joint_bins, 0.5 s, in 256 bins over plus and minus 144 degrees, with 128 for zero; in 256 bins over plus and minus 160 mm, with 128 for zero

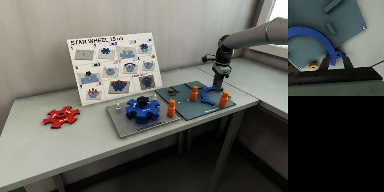R joints 40 62 4 50 -4 68 -76, 589 -434 13, 0 0 -100, 63 -77 0, 39. Torso joints 506. Base. Camera 336 399 422, 58 -63 -51, -73 -68 0

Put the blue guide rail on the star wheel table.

128 126 128 127 128 131 128 68 128 128 128 128
